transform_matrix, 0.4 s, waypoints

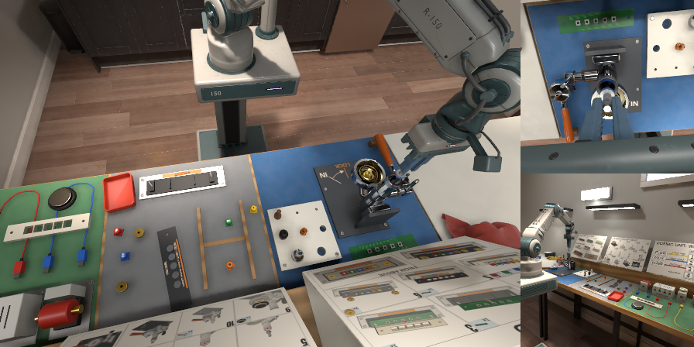R 606 325 263, 0 0 -100, 3 -100 0, 11. Base. Camera 826 -71 707, -48 14 -87, 18 98 6
matrix: 1.000 0.028 0.000 0.606 0.028 -1.000 0.003 0.325 0.000 -0.003 -1.000 0.263; gripper: 0.011
base: 0.000 0.000 0.000

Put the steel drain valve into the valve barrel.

matrix: 1.000 0.028 0.000 0.607 0.028 -1.000 0.003 0.324 0.000 -0.003 -1.000 0.253; gripper: 0.006
